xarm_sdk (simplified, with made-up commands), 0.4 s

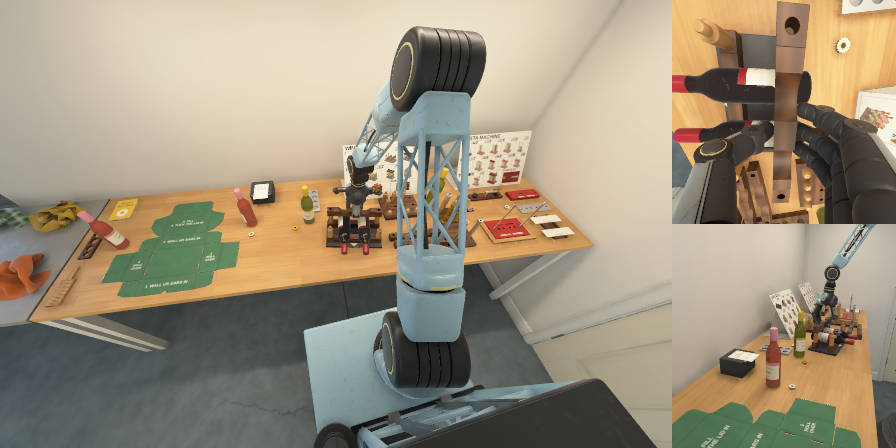R 684 -65 135, 7 -1 -100, 96 -25 7, 26, tips 0 -25 175, 30 24 178, 0 24 178, -30 24 178. Base. Camera 14 186 921, 61 -14 -78, -23 -97 0
arm.set_servo_cartesian([684.1, -65.2, 135.2, 175.7, -0.4, 75.3])
arm.set_gripper_position(146)
arm.move_thumb(0.0, -25.2, 175.2)
arm.move_index(30.3, 24.2, 177.7)
arm.move_middle(0.0, 24.2, 177.6)
arm.move_ring(-30.3, 24.0, 177.8)
base.move(0.0, 0.0, 0.0)

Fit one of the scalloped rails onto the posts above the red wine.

arm.set_servo_cartesian([679.7, -69.2, 162.5, 175.7, -0.4, 75.3])
arm.set_gripper_position(219)
arm.move_thumb(0.0, -32.1, 175.2)
arm.move_index(30.3, 29.5, 177.7)
arm.move_middle(0.0, 30.2, 177.6)
arm.move_ring(-30.3, 29.2, 177.8)
